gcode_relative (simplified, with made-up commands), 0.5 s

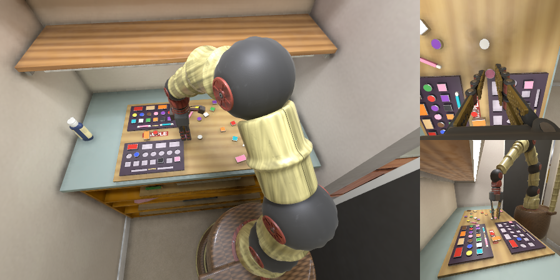R 547 143 69, 1 -1 -100, -98 18 -1, 23. Camera 44 174 776, 52 -15 -84, -28 -96 0

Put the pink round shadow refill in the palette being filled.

G91 G1 X-22.1 Y110.6 Z-0.9 A0.0 B0.0 C0.0 S17.2
